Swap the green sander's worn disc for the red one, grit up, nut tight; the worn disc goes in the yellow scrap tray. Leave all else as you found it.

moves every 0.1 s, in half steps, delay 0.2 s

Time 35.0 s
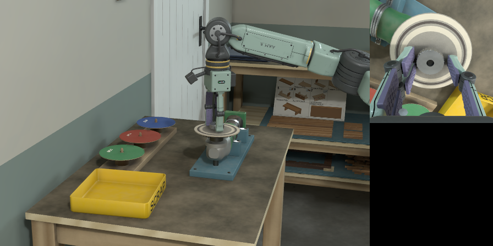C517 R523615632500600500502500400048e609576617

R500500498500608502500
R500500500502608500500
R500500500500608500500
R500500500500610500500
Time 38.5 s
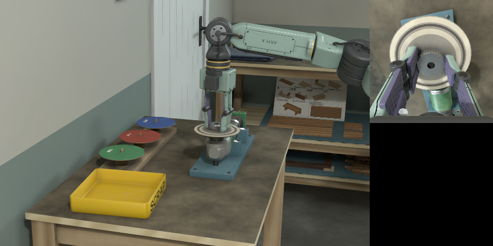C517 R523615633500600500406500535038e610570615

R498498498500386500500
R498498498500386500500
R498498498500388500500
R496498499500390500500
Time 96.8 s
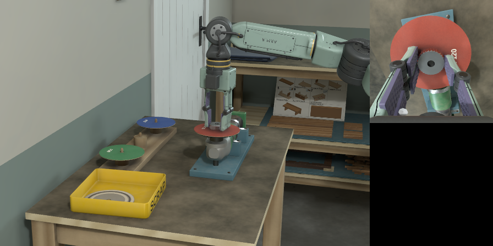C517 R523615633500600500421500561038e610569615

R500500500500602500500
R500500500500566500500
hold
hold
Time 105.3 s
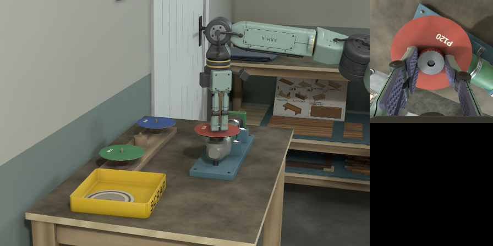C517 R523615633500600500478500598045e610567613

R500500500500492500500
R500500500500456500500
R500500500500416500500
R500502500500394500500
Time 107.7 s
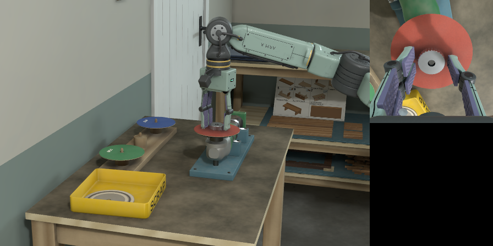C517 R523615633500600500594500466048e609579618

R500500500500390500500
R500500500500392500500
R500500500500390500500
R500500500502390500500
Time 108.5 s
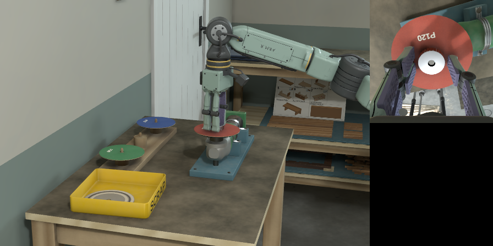C517 R523615633500600500545500589048e608581619

R500500500500500500500
hold
hold
R500500500500500500481
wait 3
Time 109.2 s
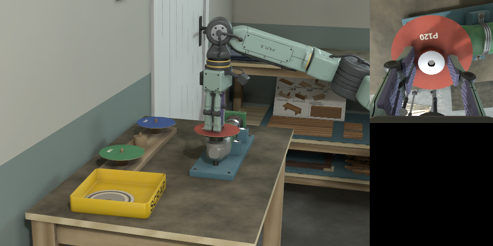C517 R523615633500600500541500591044e608581619

hold
hold
R500500500500508500500
R500500500500546500500
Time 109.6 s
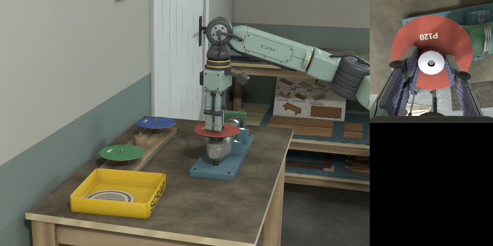C517 R523615633500600500542500591038e608581619

R500500500500584500500
R500500500500606500500
R500500500500610500500
R500500500500608500500
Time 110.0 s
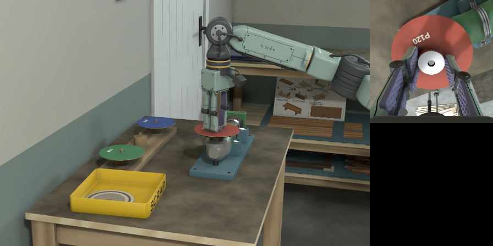C517 R523615633500600500581500558038e608580619

R500500500500608500500
R500500500500608500500
R500500500500612500500
R500500500500610500500
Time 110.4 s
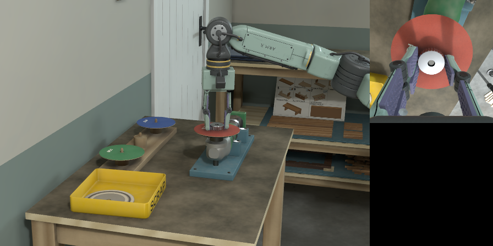C517 R523615633500600500599500483038e609579618

R500500500500608500500
R500500500500610500500
R500500500500610500500
R500500500500608500500
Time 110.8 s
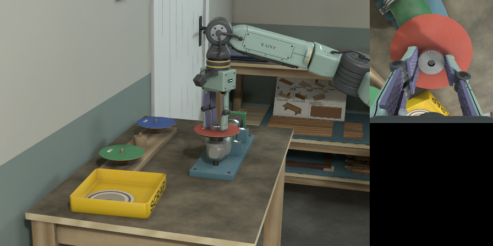C517 R523615633500600500564500423038e609578618

R500500500500608500500
R500500500500612500500
R500500500500612500500
R500500500500608500500
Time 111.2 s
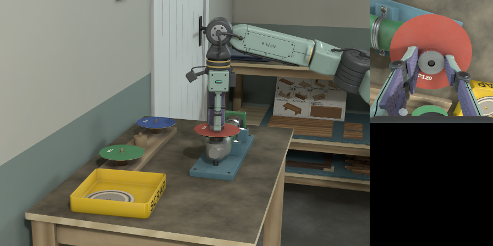C517 R523615633500600500478500403038e610575617

R500500500500608500500
R500500500500608500500
R500500500500610500500
R500500500500610500500
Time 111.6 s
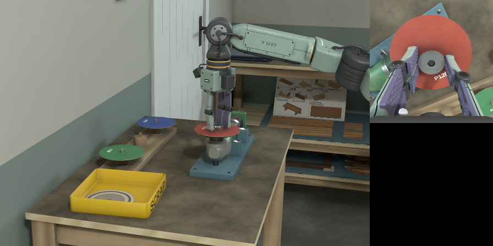C517 R523615633500600500421500439038e610574617

R500502500500610500500
R500502500500610500500
R500502500500610500500
R500502500500610500500
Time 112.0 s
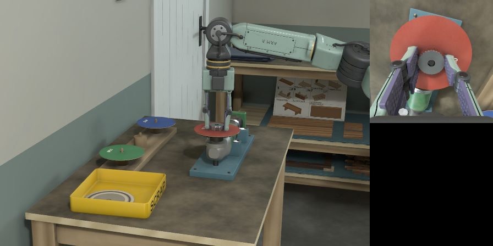C517 R523615633500600500403500525038e610571616

R500502500500608500500
R500502500500608500500
R500502500500604500500
R500502500500564500500
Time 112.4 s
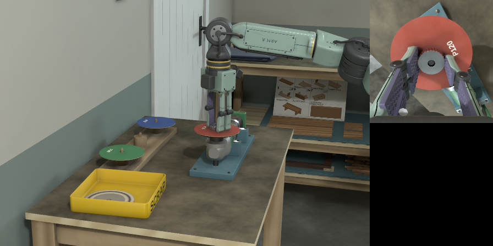C517 R523615633500600500442500582038e610569615

R500500500500522500500
hold
hold
R500500500500500500510
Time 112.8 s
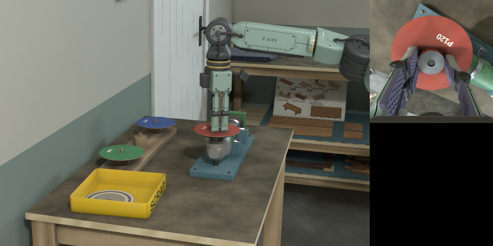C517 R523615633500600500478500597038e611567614

hold
hold
hold
R500500500500492500500
R500500500500454500500
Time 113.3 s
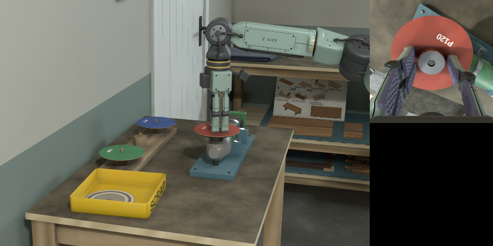C517 R523615633500600500478500597048e611567614

R500500500500414500500
R500500500500394500500
R500502502500388500500
R500500502500388500500
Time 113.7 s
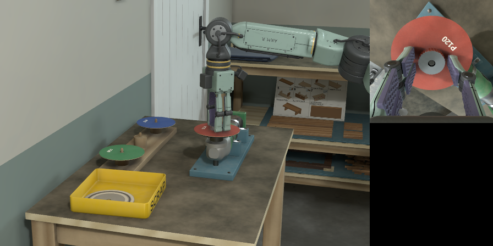C517 R523615633500600500440500580048e611569615

R500500500500390500500
R500500498502390500500
R500500498500388500500
R500500500500388500500
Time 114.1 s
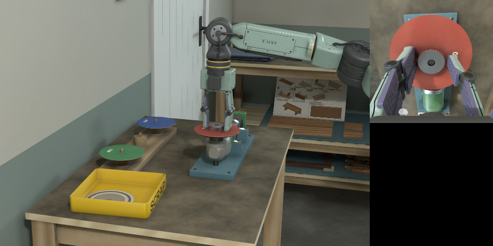C517 R523615633500600500401500511048e610572616

R498502500500388500500
R500500500500390500500
R500500500500390500500
R500500500500390500500
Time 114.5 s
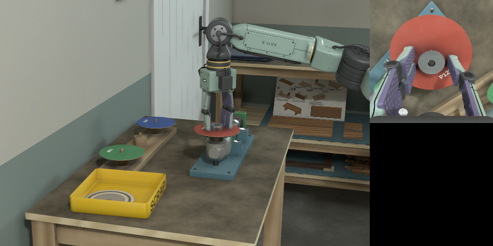C517 R523615633500600500425500434048e610574617

R500500500500388500500
R500500500500390500500
R500500500500388500500
R500502500500390500500
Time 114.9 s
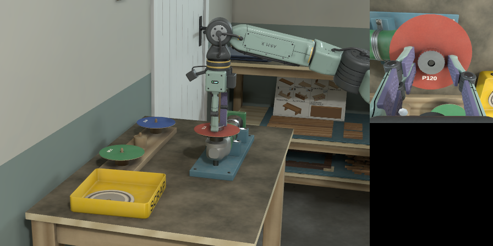C517 R523615633500600500497500400048e610576618

R500500500500390500500
R500500500500390500500
R500500500502398500500
R500500500500436500500
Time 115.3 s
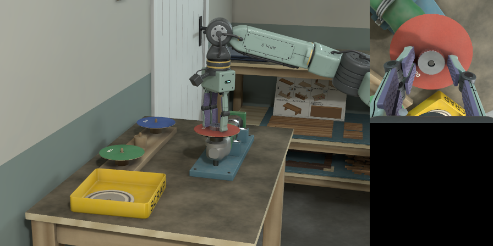C517 R523615633500600500571500430048e609578618

R500500500500474500500
hold
hold
R500500500500502500481
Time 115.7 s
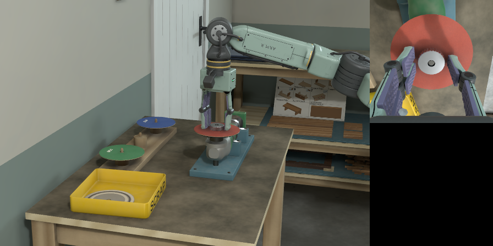C517 R523615633500600500593500462048e609579618

hold
hold
hold
hold
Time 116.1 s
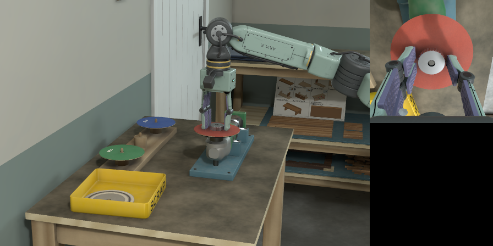C517 R523615633500600500592500462042e609579618

hold
R500500500500506500500
R500500500500544500500
R500500500500588500500
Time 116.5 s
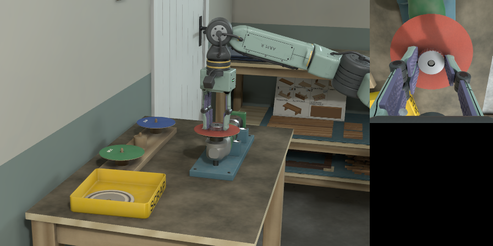C517 R523615633500600500592500461038e609579618

R500500500500608500500
R500500500500610500500
R500500500500612500500
R500500500500610500500
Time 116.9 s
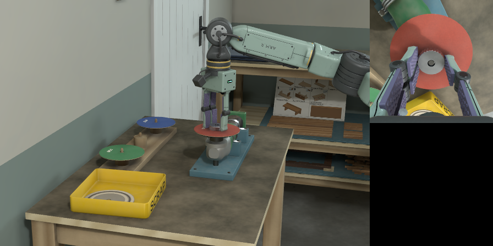C517 R523615633500600500552500414038e609577618

R500500500500612500500
R500500500500612500500
R500500500500612500500
R500500500500612500500
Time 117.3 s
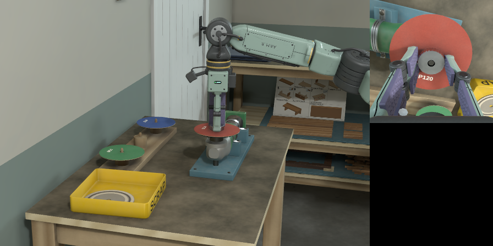C517 R523615633500600500474500404038e610575617

R500500500500614500500
R500500500500612500500
R500500500500612500500
R500500500500612500500
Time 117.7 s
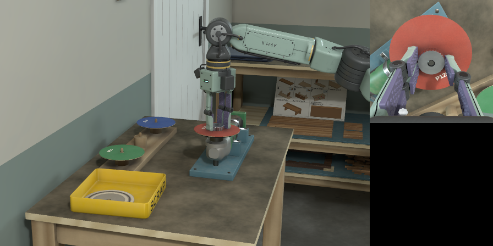C517 R523615633500600500412500453038e610573616

R500500500500614500500
R500500500500606500500
R500500500500584500500
R500500498500552500500
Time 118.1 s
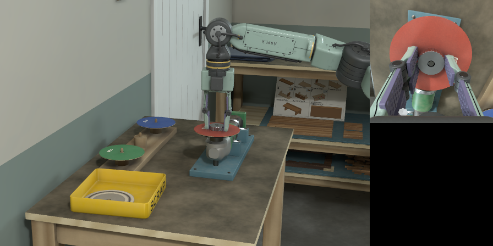C517 R523615633500600500402500522039e610571616

R500500498500526500500
hold
R500500500
hold
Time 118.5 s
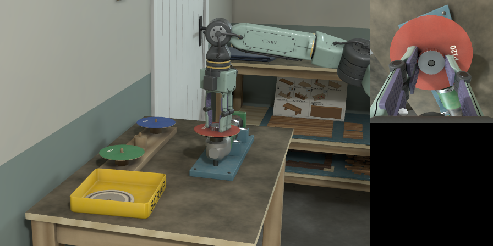C517 R523615633500600500421500561038e610570615

R500500500498506500500
R500500500498538500500
R500500500500572500500
R500500500500592500500
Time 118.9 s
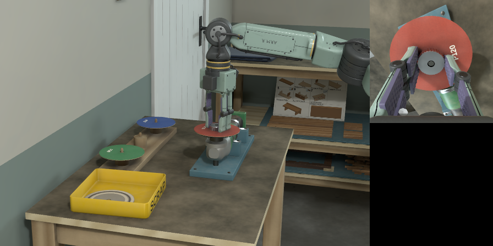C517 R523615633500600500427500569038e610570615

R500500500500590500500
R498500500500556500500
R500500500500522500500
hold
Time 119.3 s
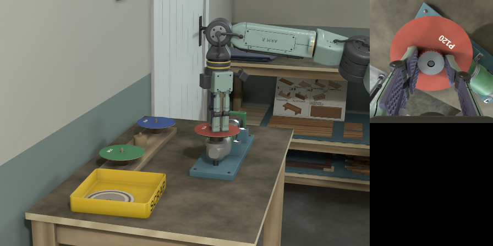C517 R523615633500600500475501597038e610568614

hold
R500500500502502500540
R500498500502502500540
R500498500500502500540
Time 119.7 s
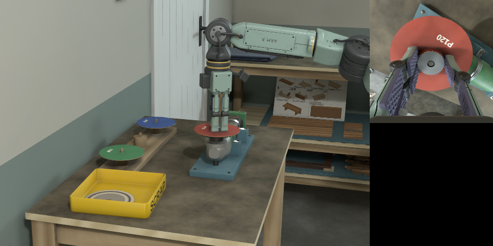C517 R523615633500600500476500597038e611568614

R500500500500502500540
R500500500500500500537
hold
hold
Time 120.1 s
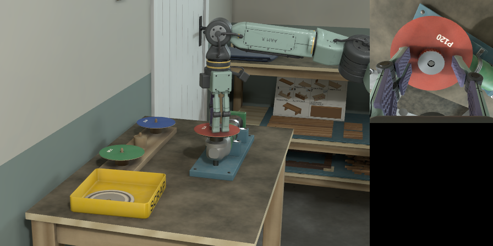C517 R523615633500600500477500597070e611567614

hold
hold
hold
hold
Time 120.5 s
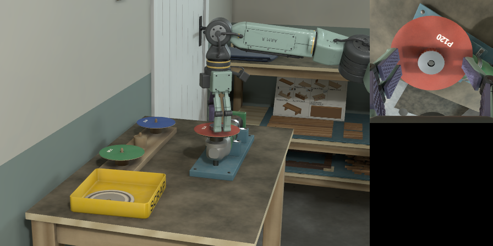C517 R523615633500600500477500597089e611567614

hold
R500496500
R500474500
R504450499500500502500
R519434495502500512500e542474507
R538428494504500524500e589482534
R552438496503500534500e618500552
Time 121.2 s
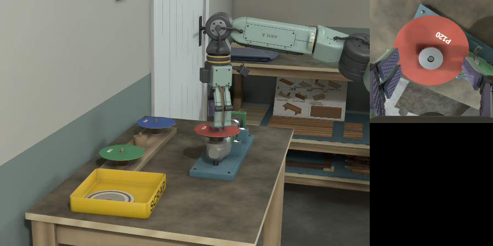C517 R524608633498600500477499597089e613564613

R556450495504500538500e629522556
R556460493504500538500e622538551
R555458491504500538500e616540538
R556458493504500538500e613532524
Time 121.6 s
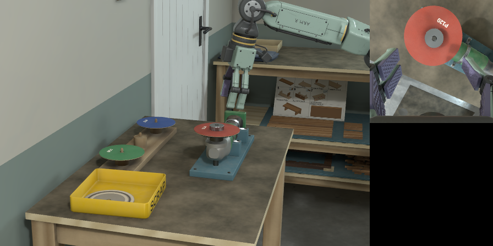C517 R534596632474596504478490597089e639567624

R554460493504500536500e613518508
R545468493503500530500e599508498
R534478495501500520500e570500493
R516490497500498510500e539498494
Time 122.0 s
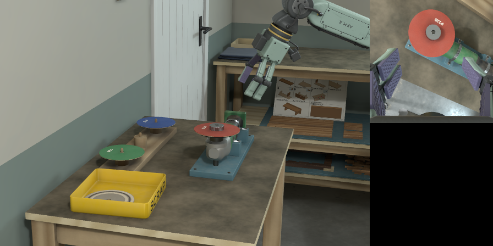C517 R546587630449586508483480596089e662571627

R506496499
hold
hold
hold
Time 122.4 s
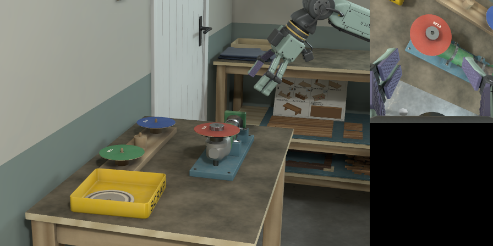C517 R549585629443582508483479596089e667570626

hold
hold
hold
hold
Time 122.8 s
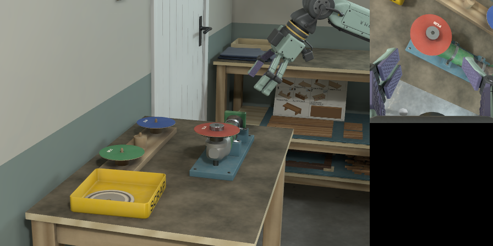C517 R549585629443582508483479596089e667570626

hold
hold
hold
hold
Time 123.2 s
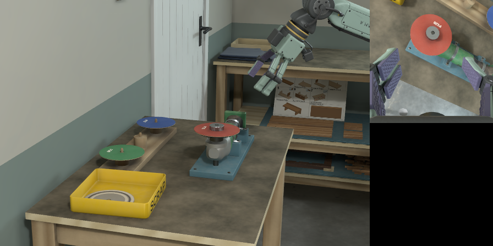C517 R549585629443582508483479596089e667570626

done
